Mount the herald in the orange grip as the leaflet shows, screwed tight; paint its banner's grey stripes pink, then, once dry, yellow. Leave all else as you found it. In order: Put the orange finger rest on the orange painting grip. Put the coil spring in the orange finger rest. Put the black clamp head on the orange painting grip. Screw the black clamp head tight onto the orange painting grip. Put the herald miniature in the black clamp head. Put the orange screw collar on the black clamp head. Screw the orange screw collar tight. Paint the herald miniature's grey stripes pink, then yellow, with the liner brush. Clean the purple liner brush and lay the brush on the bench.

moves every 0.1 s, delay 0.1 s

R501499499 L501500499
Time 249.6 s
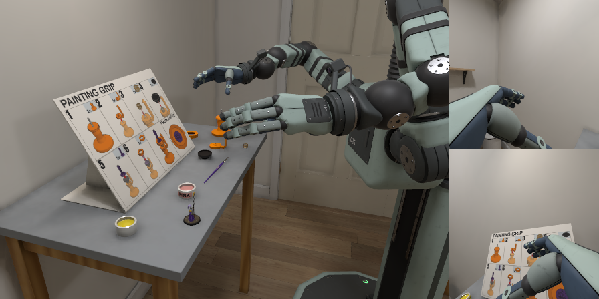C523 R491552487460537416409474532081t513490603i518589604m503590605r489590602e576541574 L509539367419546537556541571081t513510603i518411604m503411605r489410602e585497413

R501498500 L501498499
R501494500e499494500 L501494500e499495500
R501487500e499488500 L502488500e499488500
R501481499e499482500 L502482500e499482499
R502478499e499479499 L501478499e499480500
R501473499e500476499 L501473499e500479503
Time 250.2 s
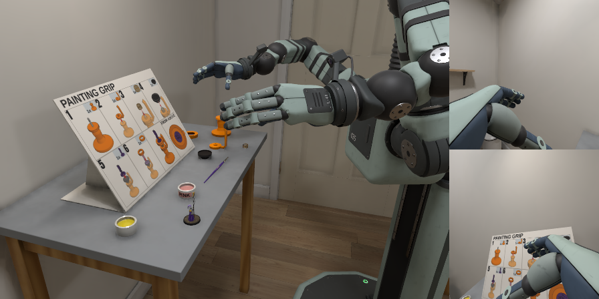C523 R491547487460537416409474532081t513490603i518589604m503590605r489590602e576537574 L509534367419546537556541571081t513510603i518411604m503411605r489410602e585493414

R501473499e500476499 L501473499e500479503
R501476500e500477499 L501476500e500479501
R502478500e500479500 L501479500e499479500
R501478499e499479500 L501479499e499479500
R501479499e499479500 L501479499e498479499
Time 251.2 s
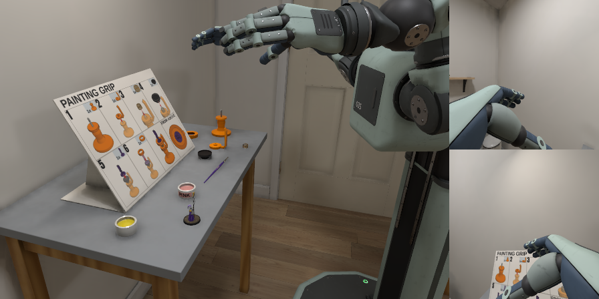C523 R491523487460537416409474532081t513490603i518589604m503590605r489590602e576513574 L509510367419546537556541571081t513510603i518411604m503411605r489410602e585470415

R501477499e499477499 L501478499e499478500
R501478499e499478499 L501479500e499479500
R501479500e499479500 L501479499e498479500
R501478500e499478500 L501478499e499479500
R501478500e499479500 L502478499e499479500
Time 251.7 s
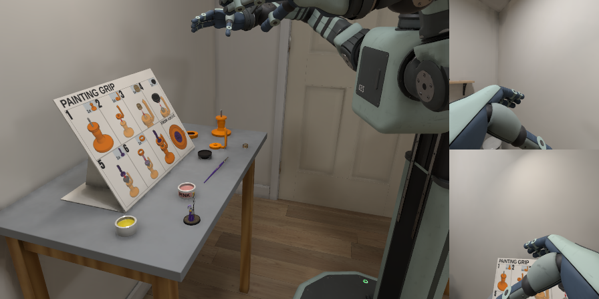C523 R491511487460537416409474532081t513490603i518589604m503590605r489590602e576502574 L509499367419546537556541571081t513510603i518411604m503411605r489410602e585459414

R502480499e499480500 L502481500e498479499
R502486499e498483501 L501486500e496480496
R501492499e498489500 L501493499e497488497
L501497499
hold
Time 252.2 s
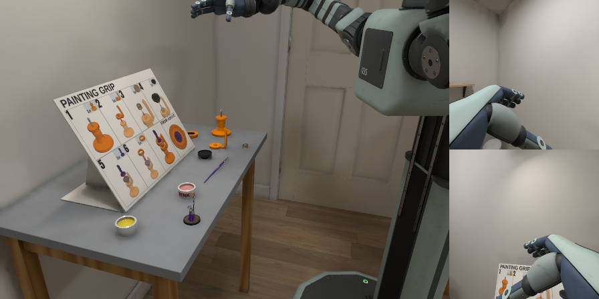C523 R491503487460537416409474532081t513490603i518589604m503590605r489590602e576493575 L509491367419546537556541571081t513510603i518411604m503411605r489410602e585449413

hold
hold
hold
B500498497
B501493488
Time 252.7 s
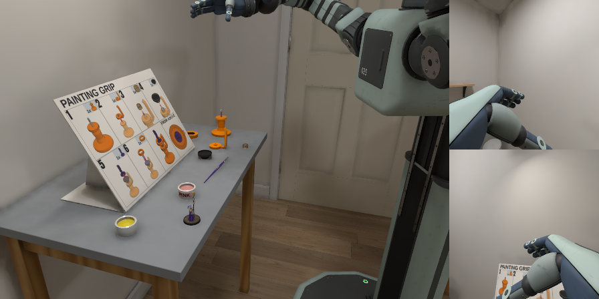C523 R491503487460537416409474532081t513490603i518589604m503590605r489590602e576493574 L509491367419546537556541571081t513510603i518411604m503411605r489410602e585449414

B502485475
B504476462
B504469450
B505463440
B505458431
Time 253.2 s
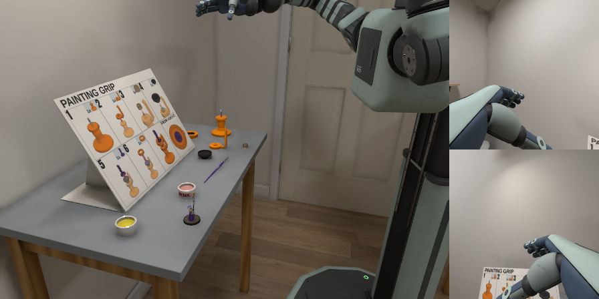C523 R493503508451537421413474541081t513490603i518589604m503590605r489590602e587493588 L499491387424546545563541565081t513510603i518411604m503411605r489410602e579449427

B505454426
B505451422
B505450420
B505452421
B505454425
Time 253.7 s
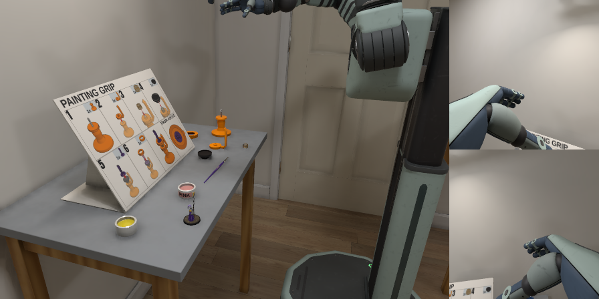C523 R510503565432537437427474563081t513490603i518589604m503590605r489590602e621493616 L483491447438546564579541546081t513510603i518411604m503411605r489410602e571449463

B505457431
B504462439
B503469449
B503476460
B503484473
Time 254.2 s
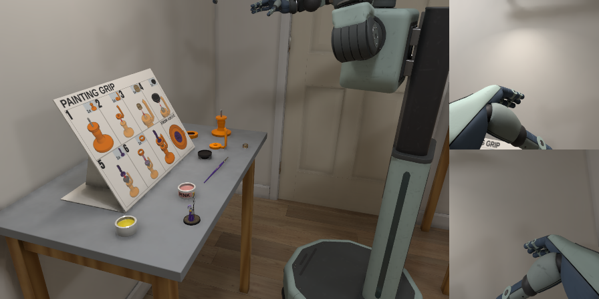C523 R537503611419537454444474579081t513490603i518589604m503590605r489590602e657493633 L484490503455546577587541526081t513510603i518411604m503411605r489410602e572449496

B502492486
hold
hold
hold
hold
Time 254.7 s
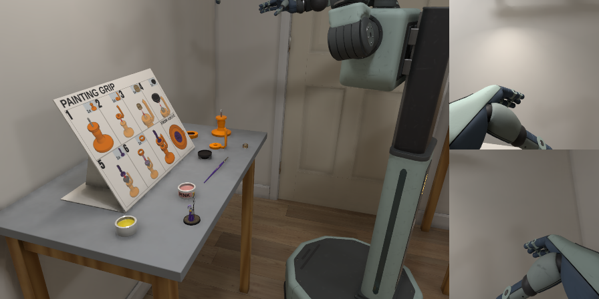C523 R543503618417537459448474581081t513490603i518589604m503590605r489590602e664493636 L484491513459546579589541522081t513510603i518411604m503411605r489410602e572449503

hold
hold
hold
hold
hold
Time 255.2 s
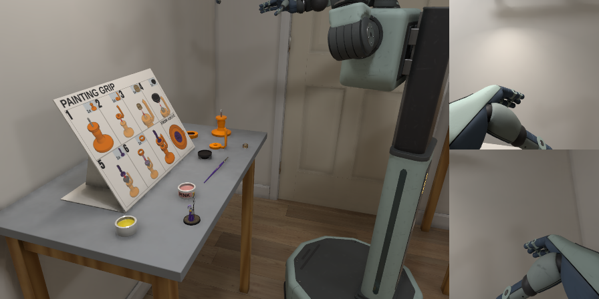C523 R544503619417537459448474581081t513490603i518589604m503590605r489590602e665493636 L485491514459546579588541522081t513510603i518411604m503411605r489410602e573449503

hold
hold
Li499500500m500508500r500503501
Li497500500m500529494r500520500
Li496500500m501547476r501549484
Li496500500m502543464r502552463
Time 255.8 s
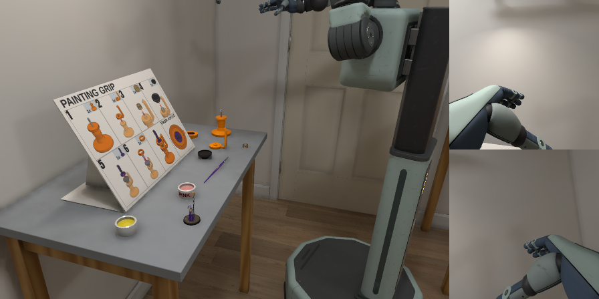C523 R544503619417537459448474581081t513490603i518589604m503590605r489590602e665493636 L485491513459546579588541522081t513510603i517411604m503420605r489415603e573449503

Lm502525466r502535457
hold
hold
Lm500500495r500500495
R499502497500499500500t500502501i500498501m500498500r500498500 L501503500499500500500t500498501i500503501r500499496
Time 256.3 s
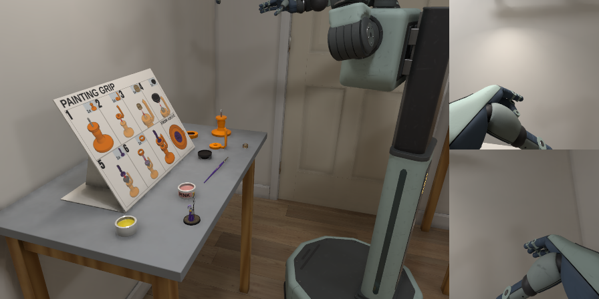C523 R544503618417537459448474581081t513490603i518589604m503590605r489590602e665493636 L485491513459546579588541522060t513511603i513412604m505463566r491467559e573449503

R495510493500497499500t500506501i500494501m500494500r500494500 L501513502497501499500t500495501i500506501
R491521488500495498500t500509501i500491501m500491500r500491500 L502525504493502497500t500491501i500509501r500500498
R485533483499493497500t500510500i500490500m500489500r500490500 L502538507489503496500t500489501i500510500
R480541479499491497500t500511500i500490500m500489500r500489500 L502548509486504495500t500490501i500507499
R477548476498489496500t500511500i500490500m500489500r500489500 L504556510484505494500e476512516
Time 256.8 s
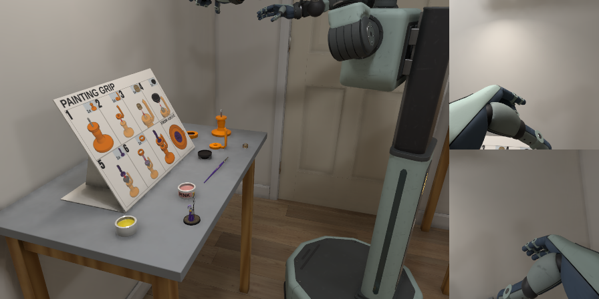C523 R540511614421539453442476578070t513498605i518580605m503581605r490581602e660494637 L485500515463555575590540516048t513503605i513423607m505463562r491466555e569450505

R476551473498488496500i500496500m500498500r500494500 L506561508482505494500t500495499i500504499e475515520
R476553472498488496500t500501500i500501500m500499500r500499500 L509563506480505494500t500493499i500506500e475517521
R476553472498488495500t500501500i500499500m500498500r500499500 L511562503479506493500t500492499i500509500e477518522
R476552473498488495500t500509500i500494500m500496500r500498500 L512561501478506493500t500492500i500511500e480523527
R476553472497488496500t499500500i500501500m500499500r500499500 L513562499478506493500t500491500i500505500e483524527
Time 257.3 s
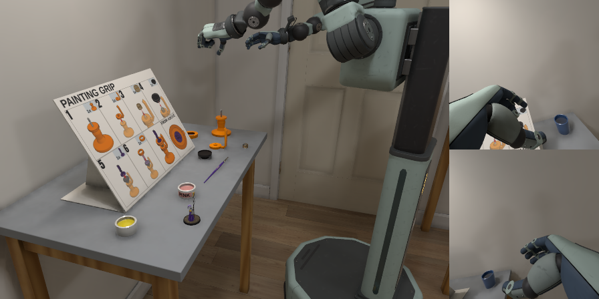C523 R528538600436543437426484565054t513507604i518573605m503573605r490572602e639500640 L488533519477580555595531495031t513491605i513432606m505463562r491466555e557458513

R476554472497489496500t500501500i500499500m500498500r500499500 L515562498477506492500t500492500i500505500e488518518
R476554472497489496500t500497500r500499500 L517562498477507492500t500495499i500507498e489513510
R476553473497489496500i500498500 L519561496477507493500t500501500i500501500e488512508
R476553473497489496500 L519558495479506493500t500499500i499500500e487516509
R476552472497490496500 L517552495482505495500t500493499i500505499e485520511
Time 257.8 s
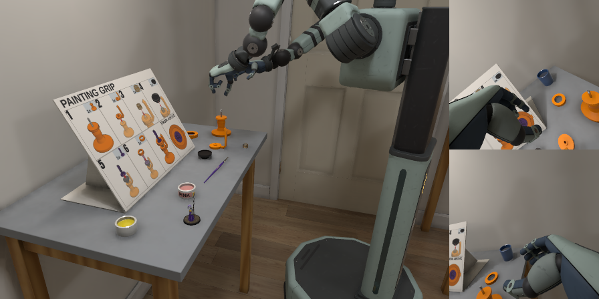C523 R515567586454544423413493548048t512509605i518570605m503570605r490570602e616515635 L496566518493598520596512475017t513482604i513442605m505463562r491466555e549466521

R477550472497492497500 L513544496486504496500t499500500i499500500e484522511
R480542471498494498500 L508534497492502498500t499500500i500499500e483520507
R485532470499496498500 L503523498
R490522474 L502511499
R494513482
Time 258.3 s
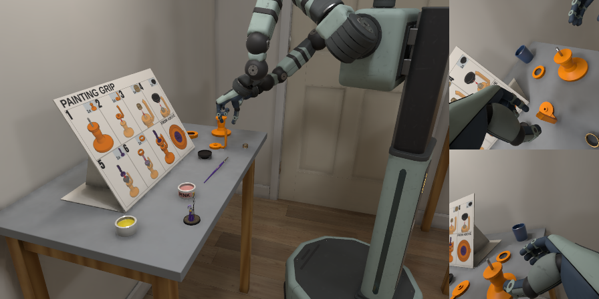C523 R504590571468542415406500535048t513509605i518570606m503570605r490570602e599533623 L501587516500600500595500468017t512481604i513441605m505463562r491466555e541476524

R498506492
hold
hold
R501499500
hold
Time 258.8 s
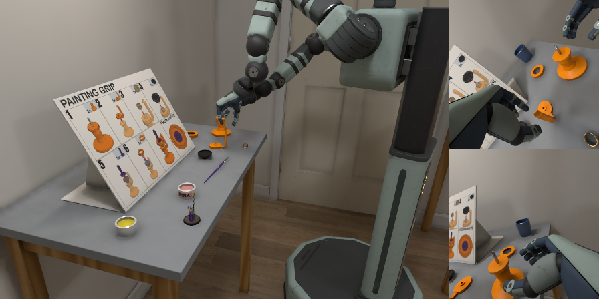C523 R502594566468542415407500535048t513509605i518570606m503570605r490570602e596537619 L502588516500600500595500468017t512481604i513440605m505463562r491466555e540477525

hold
R502498500 L501499499
L501498499
R502498500
hold
hold
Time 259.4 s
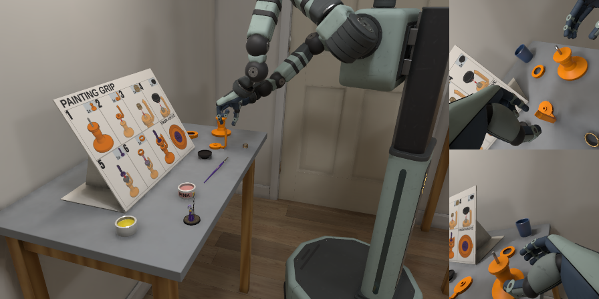C523 R503594566468542415407500536048t513509605i518570606m503570605r490570602e596536619 L502588516500600500595500468017t512481604i513440605m505463562r491466555e540476525

L498504501499499500500
L496508504
L496512505500499500500
L498513503500499500500
L500515500
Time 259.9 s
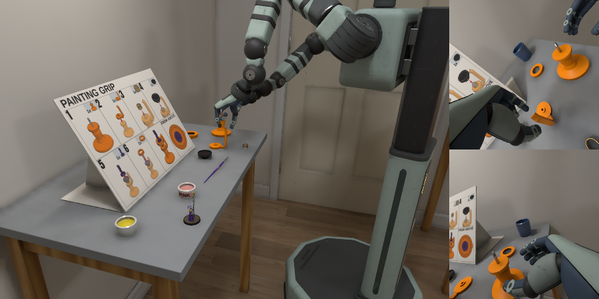C523 R503594566468542415407500536048t513509605i518570606m503570605r490570602e596536619 L500592517500600500595500470017t512481604i513440605m505463562r491466555e540479527

L501515499
L501515499
L501513499
L501508499
hold
